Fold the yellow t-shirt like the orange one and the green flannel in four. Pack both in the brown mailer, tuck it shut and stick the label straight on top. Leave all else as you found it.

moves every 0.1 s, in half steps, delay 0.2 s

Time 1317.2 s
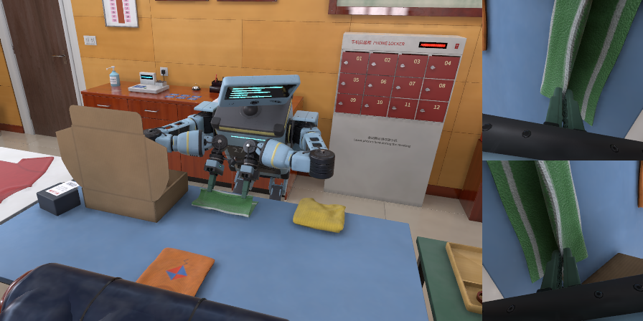C524 R468684571482581445475442423004e400637605 L505685559482581445526558577004e578635545

R501508507499500501500
L501500501
hold
hold
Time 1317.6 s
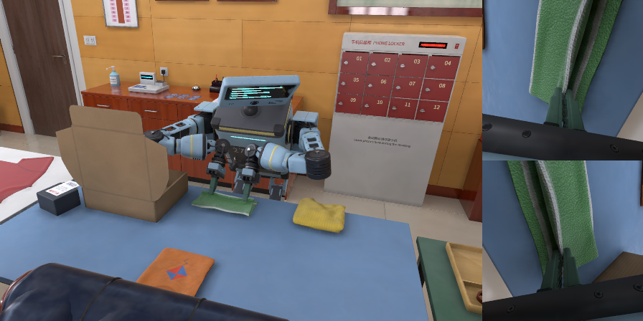C524 R469688574481579442476438425004e403639603 L506689562481579442525561575004e575636545

hold
R499498501500500500509 L501498501500500500510
R500498503500500500519 L501498504500500500520
R501496504504500499500 L501496504501500499500
R503494508508500497506 L501494507506500497511
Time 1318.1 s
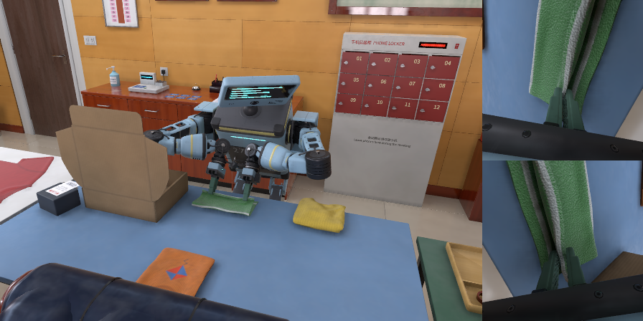C524 R469688575481579442476439425020e403639603 L506689562481579442525561575012e575636545

R506488517513500496500e500472500 L504488516513500496500
R509484523517500494500e499458501 L506484523518500496500e506476500
R506488514513500496500e499472501 L506490517513500496500e503476500
R501498504e499490501
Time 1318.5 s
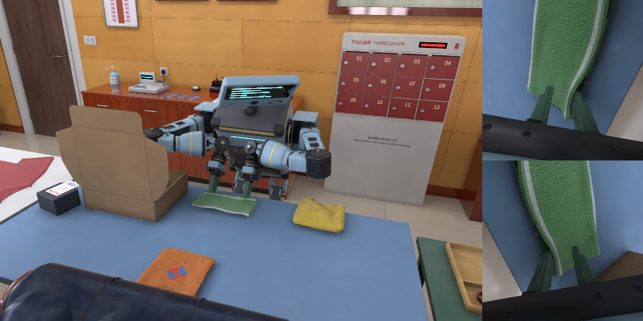C524 R470686577483584448474445420029e402636603 L507687565483583448527555579030e575635545

L500500500
R500500500
R499496501503500500504 L501498499503500500504
R493480504511500497500 L507480499511498497500
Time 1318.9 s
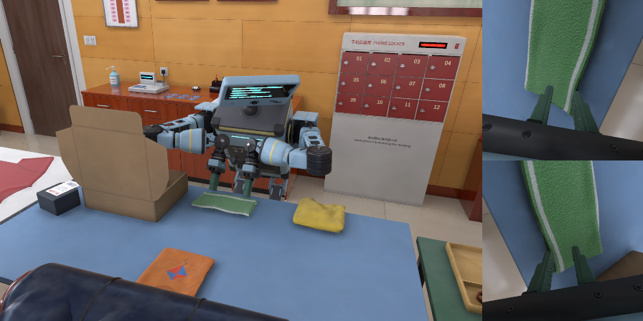C524 R471685579484586451474449418029e402632604 L507686567484586451528552581030e575632545

R489462506520500494506 L513462499520498494503
R484458504524500493500 L516458496524500493500
R482462499525500491500 L517462489525500491500
R477468492525500491500 L514466480525500491500
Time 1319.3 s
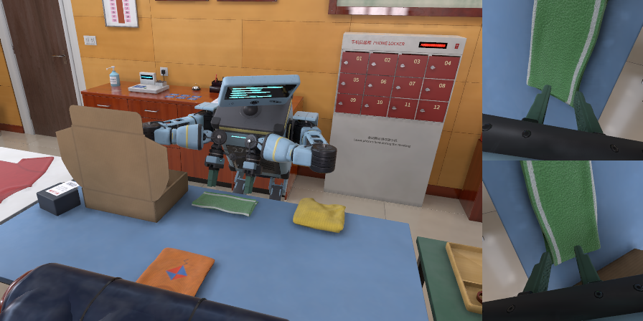C524 R468678580487592463472460413036e398628608 L510679566488592462529540587037e581628545

R473470482524500493503 L510470470525500491503
R470474473524500493500 L508474460524500493500
R470478470523500491500 L508478458523500494500
R480488480514500494500 L505488472516500496500
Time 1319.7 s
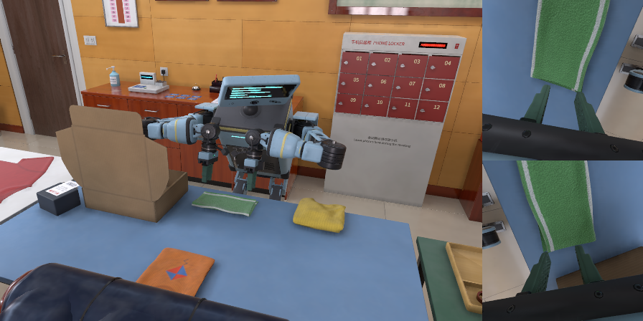C524 R463671576493598481470479407039e394626613 L512673560494598480531521593040e588626546

R493496493 L500496492
hold
hold
R484484502500514494500 L487496501501486501500
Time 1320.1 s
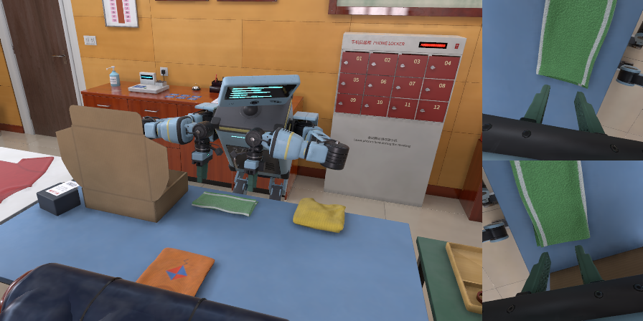C524 R460670573496599487470486406039e393626614 L513671556496599487531513594040e589626546

R468466504499526487500 L472492503503474503500
R459460505497530486500 L465492507503470503500
R460460503497530486500 L465494507504470501500
R460462503498530484500 L468496504506470503500e465490499
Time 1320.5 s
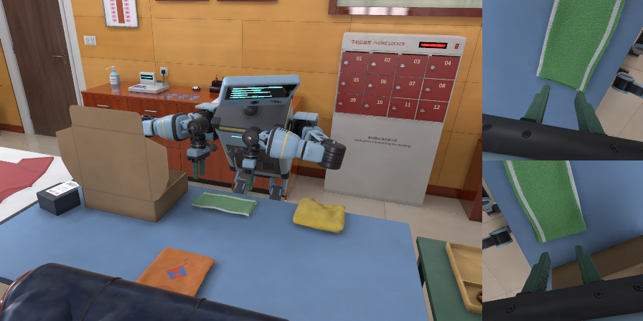C524 R454664574501599486454488412039e388625620 L508670557497599488516512598040e584626545

R460466503498530484500e471492550 L468496507504468504500
R459468505498528484500e473494550 L466496509504470504500
R459470505498528484500e475494548 L465496507506470503500
R458472503498530484500e481500548 L465498507506470503500
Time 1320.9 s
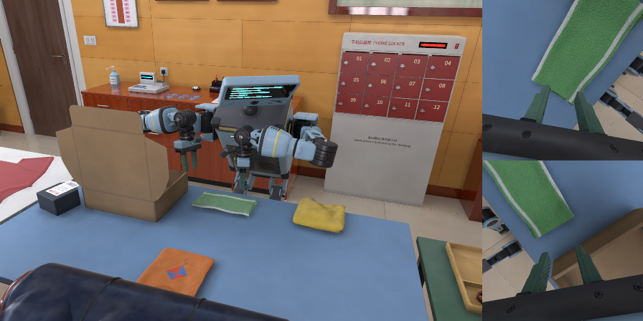C524 R447657575508598484437492423039e384624628 L501669558497600491495509599040e578624545

R458476503497530486500 L465500507503470503500
R455478503493530490500 L463500509503470503500
R453480502489528492500 L463502509503470503500
R452482500486528494500 L463502509501470501500
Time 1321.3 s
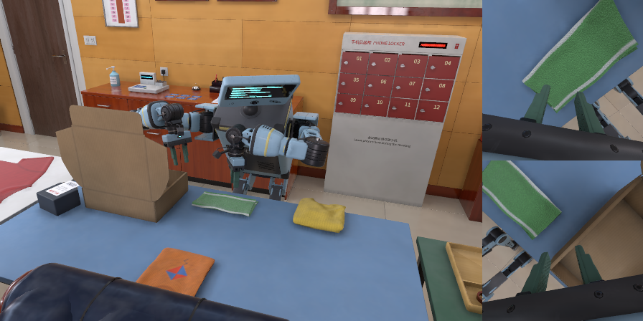C524 R436650576515596477419499442039e378624641 L492668560497600494469505595040e568623546

R452482500484528496500 L463504509500470497500
R451480502483528494500 L460504509500468497500
R448482502483528494500 L459506510500468497500
R449484500484528496500 L459510510500470497500
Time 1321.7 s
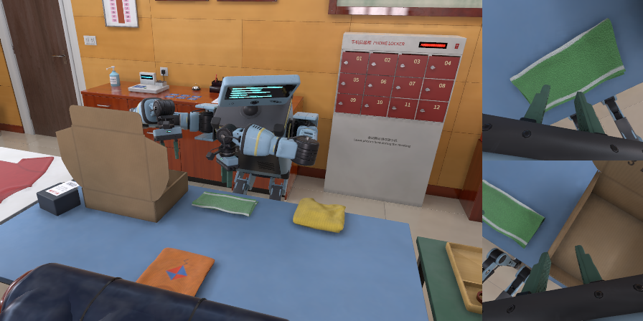C524 R426647576513593465409497458039e375625650 L485669562500600494450505587040e561623547

R448486502484530496500 L458514512500470497500
R448486502483530494500 L459516513497470497500
R446488503483528494500 L460516512497470497500e455496517
R445490502484528496500 L460518512500470497500
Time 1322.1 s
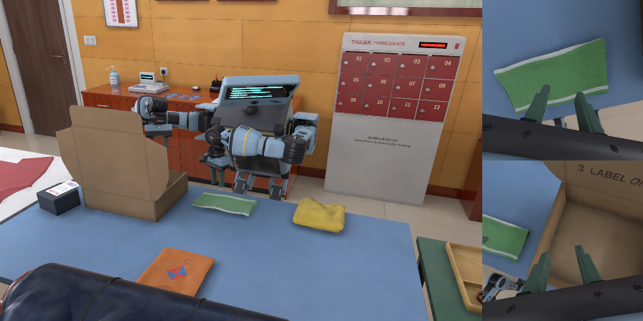C524 R415643576507587451402497480039e374627662 L476672565503600494431507572040e550623550

R443492500484528496500 L462520510500470497500
R442494502483528497500 L465524510500470497500
R441496503480528500500 L468526510499470499500
R439498502479526502500 L470530507499472499500
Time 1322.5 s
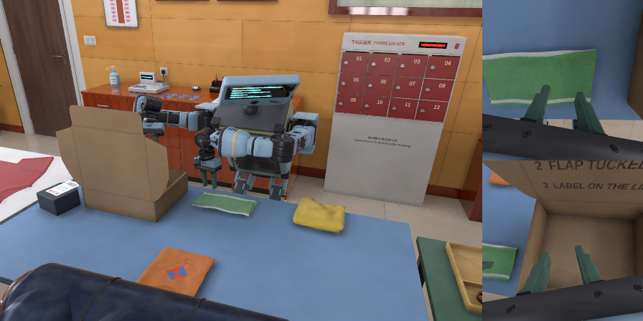C524 R402641577498580440400499502039e373629672 L467676567508600495417509554040e540624554

R438500500480526503500 L473540507499476499500
R436502502479526504500 L475558506500480500500
R441502503482524504500 L480568503500484500500e482532510
R465500502489514503500 L490546501
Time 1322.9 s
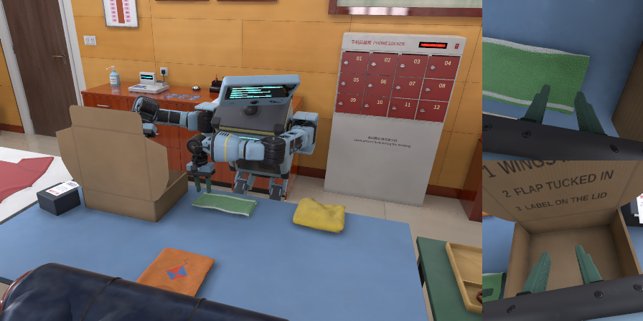C524 R389641577484570430402500522039e375630683 L461684569510599496408511536040e532628558

R489500500
L500500500
R501500499500500500500
hold
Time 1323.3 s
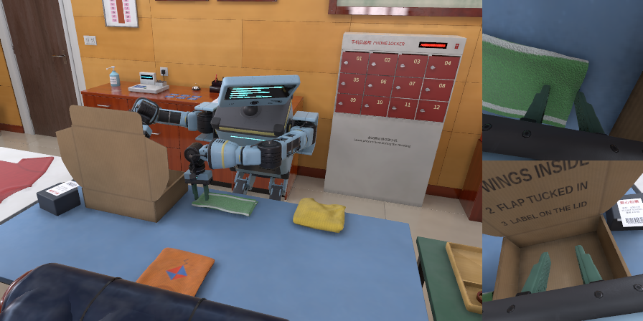C524 R382641578477564427405500530039e376631688 L459692569511599496406511532040e529632559

R500500500
L499502501
L497506500
L497508500
L500506500
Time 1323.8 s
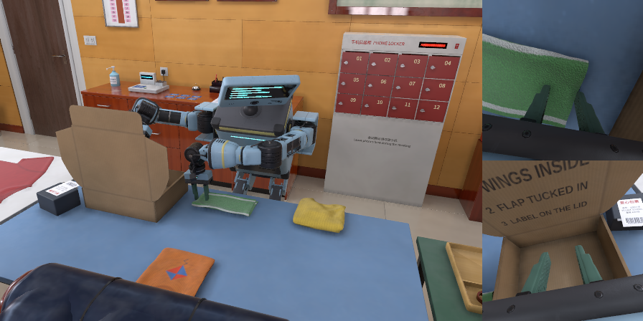C524 R382641578477564427405500531039e376631688 L459692570511599496406511532040e529632559

L500506500
hold
L500506500
L501506499500500500491
L504506499
